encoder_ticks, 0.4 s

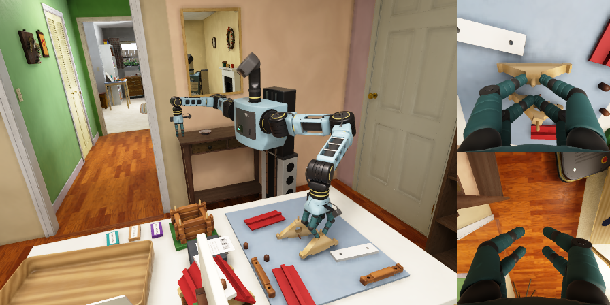R joints 95 109 -87 108 91 -98 -76, 310 -538 160, 0 0 -100, 26 96 0, 26, tips 18 -21 131, 19 21 131, -19 22 131, -19 -21 131. L joints 72 118 -87 95 -83 76 -27, 232 636 87, 0 1 -100, 100 -7 0, 15, tips 19 15 130, 19 -16 131, -19 -5 128, -19 5 128. Torso joints 656. Base. Camera 831 1173 674, -43 -83 -36, -88 48 -5
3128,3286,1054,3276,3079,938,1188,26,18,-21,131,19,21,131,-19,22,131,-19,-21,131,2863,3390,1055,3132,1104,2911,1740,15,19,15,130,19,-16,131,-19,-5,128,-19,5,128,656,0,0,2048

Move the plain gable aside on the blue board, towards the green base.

3128,3286,1055,3276,3079,938,1188,26,18,-21,131,19,21,131,-19,21,131,-19,-21,131,2860,3384,1039,3128,1104,2891,1739,0,19,-11,115,19,25,101,-19,27,102,-19,-27,102,656,0,0,2048
